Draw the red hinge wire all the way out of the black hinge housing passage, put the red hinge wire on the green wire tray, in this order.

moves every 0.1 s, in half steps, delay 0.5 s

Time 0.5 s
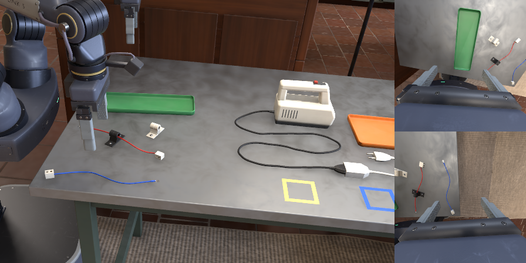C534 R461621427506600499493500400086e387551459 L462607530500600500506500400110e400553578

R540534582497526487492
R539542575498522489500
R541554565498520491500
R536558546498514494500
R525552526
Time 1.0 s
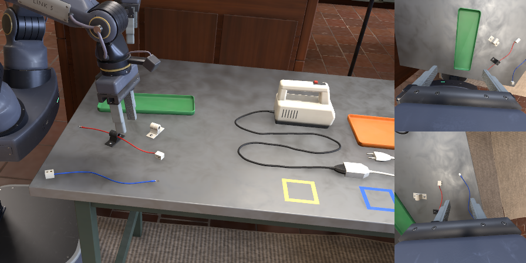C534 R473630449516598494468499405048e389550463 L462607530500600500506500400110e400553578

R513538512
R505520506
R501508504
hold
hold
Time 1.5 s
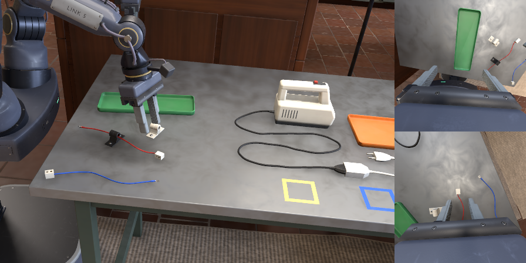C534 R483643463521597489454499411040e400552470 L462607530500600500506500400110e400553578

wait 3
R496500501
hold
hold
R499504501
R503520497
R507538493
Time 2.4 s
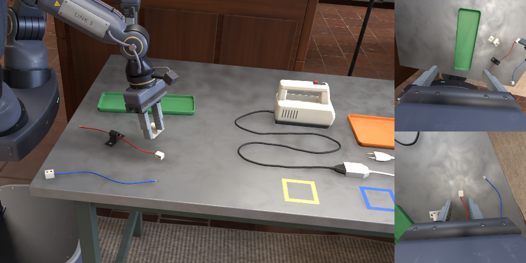C534 R484645464521597489455500411040e402553470 L462607530500600500506500400110e400553578

R512552492
R512558492
R509550495
R504536496
R501518499
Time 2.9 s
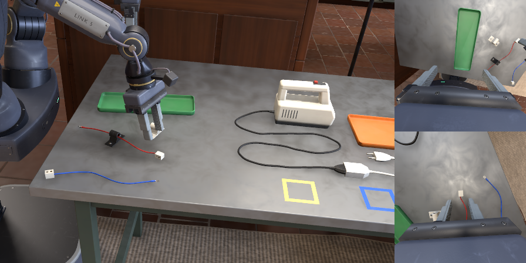C534 R485648463522597489455500411040e405554471 L462607530500600500506500400110e400553578

hold
hold
R499500501500500497460
hold
hold
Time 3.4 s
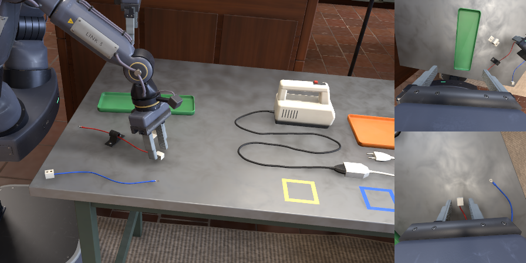C534 R487660461521597489455500411040e412558471 L462607530500600500506500400110e400553578

hold
hold
hold
hold
hold
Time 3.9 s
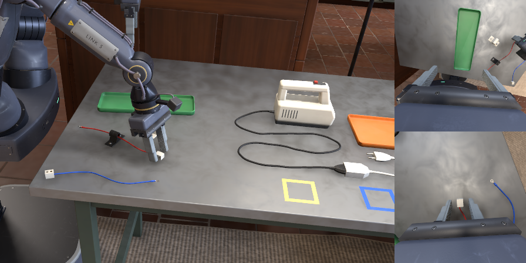C534 R488661461522597489455500411039e412558471 L462607530500600500506500400110e400553578

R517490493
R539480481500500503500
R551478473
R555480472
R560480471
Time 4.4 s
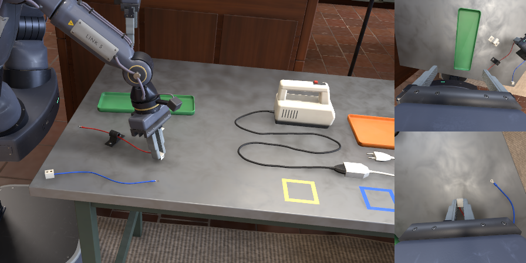C534 R488661461522597489455500411014e412558471 L462607530500600500506500400110e400553578

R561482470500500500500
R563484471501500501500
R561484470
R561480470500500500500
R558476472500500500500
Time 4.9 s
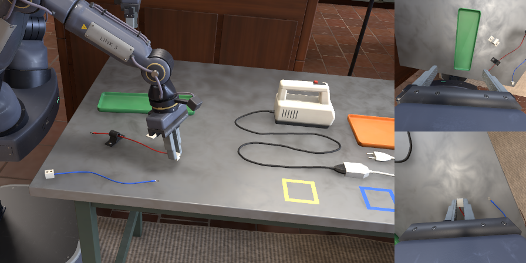C534 R501655454521597489454500411014e420563469 L462607530500600500506500400110e400553578

R542468484501500501500
R521456497501498501500
R496436514500496500500
R474422531501496501500
R459412539501496501500
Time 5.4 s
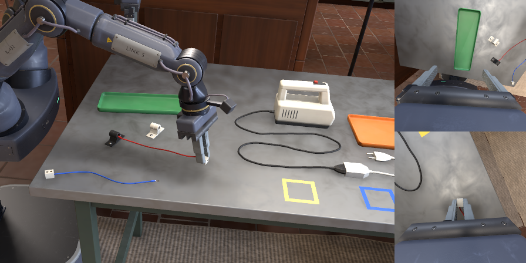C534 R519650446519598490454500411014e432576467 L462607530500600500506500400110e400553578

R456410541501496504500
R456412541501494504500
R455412543503494503500
R453418547503496503500
R450422558502494506500 L497500505
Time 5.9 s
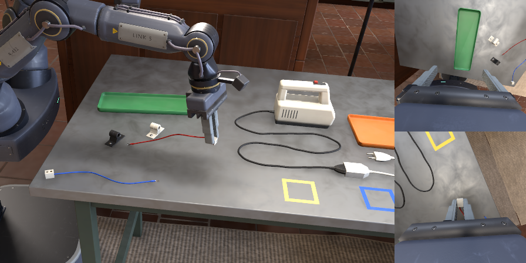C534 R517632450518598492457501410014e429572469 L462607530500600500506500400110e400553578

R448436571504494510500 L487500522
R446454580505494512500 L478500544
R445474592508494515500 L470500559
R445492597507494517500 L466498565
R446508599507496517500 L470498556
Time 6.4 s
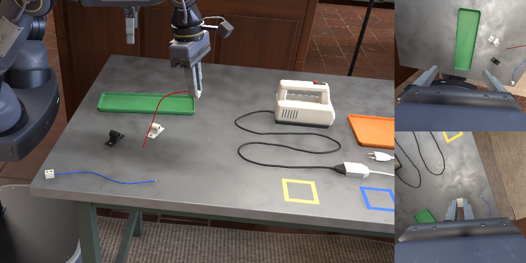C534 R505609462515599495462501408014e419562473 L462607530500600500506500400110e400553578

R449516599507496517500 L478500544
R450520598507494517500 L484500525
R452520596506494519500
R458518583506496516500 L499502501
R462516571505496514500
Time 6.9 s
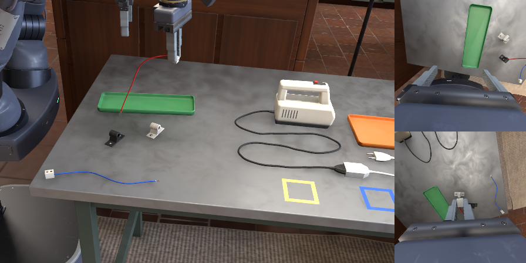C534 R492603486502600501466502406014e413557478 L455607544500600500506500400110e391549589

R470512553504498510500
R478508541504498507500
R489506521
hold
R497502500
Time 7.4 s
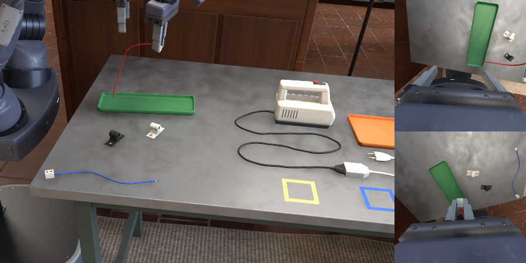C534 R480607510487599506470502405014e413556485 L454607547500600500506500400110e389548592

hold
hold
hold
L496502501
R499502499
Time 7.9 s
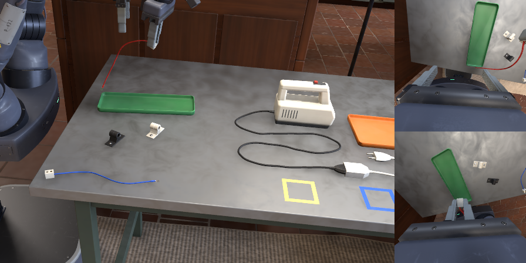C534 R478608515483598507471502404014e413557486 L454607547500600500506500400110e389548592

hold
L497502500
hold
hold
hold
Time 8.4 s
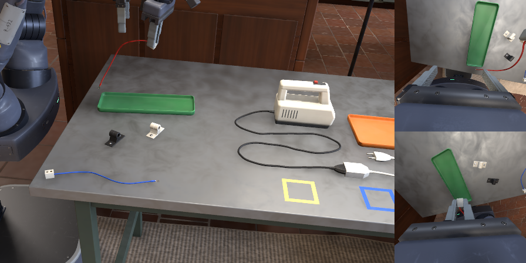C534 R478608515483598507471502404014e413557486 L454607547500600500506500400110e389548592

hold
hold
hold
hold
hold
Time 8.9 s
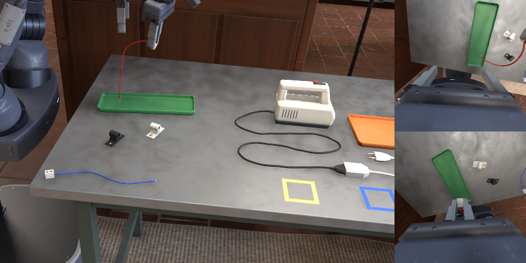C534 R478608515483598507471502404014e413557486 L454607547500600500506500400110e389548592

hold
hold
hold
hold
hold
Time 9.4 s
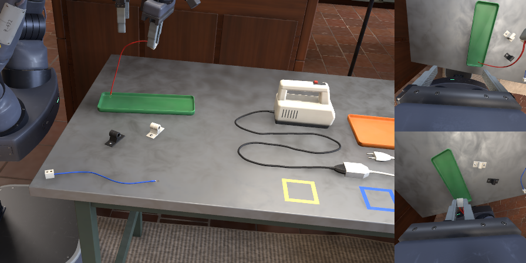C534 R478608515483598507471502404014e413557486 L454607547500600500506500400110e389548592

R496504501
R494522502
R493540504
R504550504499498499500
R521550505498494494500
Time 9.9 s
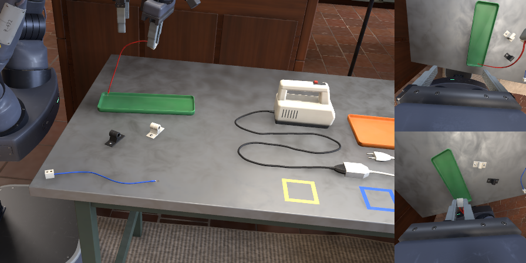C534 R478608515483598507471502404014e413557486 L454607547500600500506500400110e389548592

R545552508496490490500
R562554509497486484500
R566560514497484481500
R561562521496482480500
R554566527494480478500
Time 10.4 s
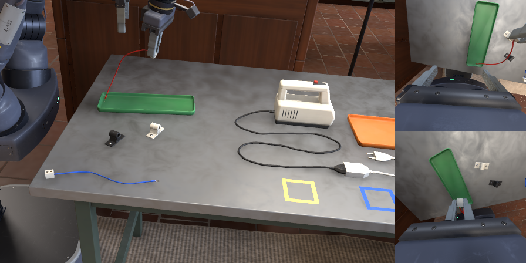C534 R479618516485599506473502404014e414557486 L454607547500600500506500400110e389548592

R545570532496480477500
R535574533499482474500
R529576530499484474500
R521574521499488477500
R513570515500492482500
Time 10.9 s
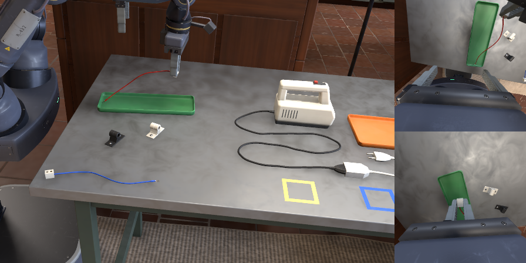C534 R496634521500600501489501401014e424564493 L454607547500600500506500400110e389548592

R507556507501496486500
R503540503501498489500
R501524501
R499510501
hold
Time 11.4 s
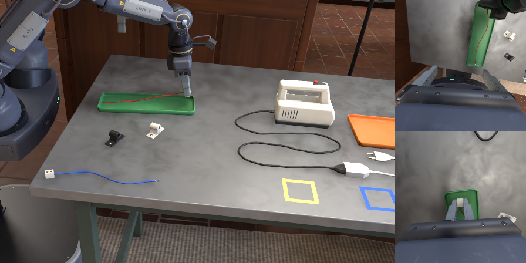C534 R504654527520598500502500400014e426567497 L454607547500600500506500400110e389548592

hold
R497502500500500500514
hold
hold
R497500500
hold
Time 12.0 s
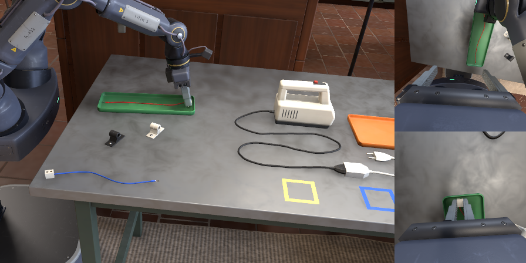C534 R505660528525597501503500400014e427568498 L454607547500600500506500400110e389548592

hold
R499490499
R499468499
R495444494500500500513
R494426487
R493416480500500500526
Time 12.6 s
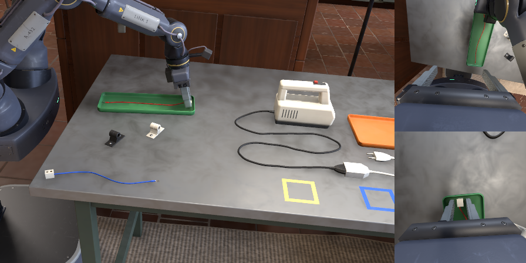C534 R504660528525597501503500400028e427568498 L454607547500600500506500400110e389548592

R490422477
R491434478500500500518
R494450484
R495470491
hold
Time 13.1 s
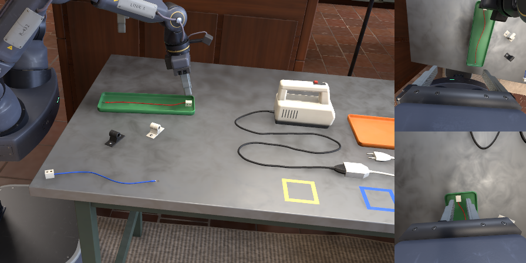C534 R504644525524597501503500400042e421563494 L454607547500600500506500400110e389548592

hold
hold
hold
hold
hold
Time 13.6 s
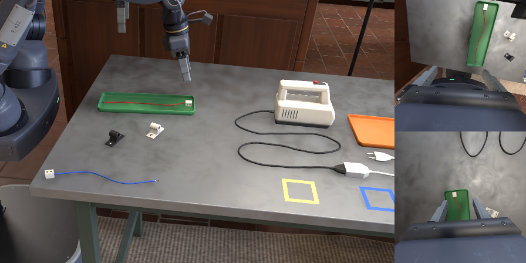C534 R502632522524597501503500400060e417560491 L454607547500600500506500400110e389548592

hold
hold
hold
hold
hold
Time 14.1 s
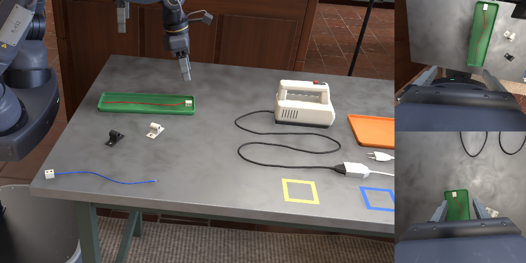C534 R502632522524597501503500400060e418560491 L454607547500600500506500400110e389548592

hold
hold
hold
hold
hold
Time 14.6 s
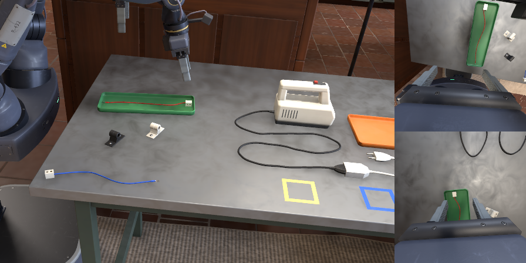C534 R502632522524597501503500400060e418560491 L454607547500600500506500400110e389548592

done
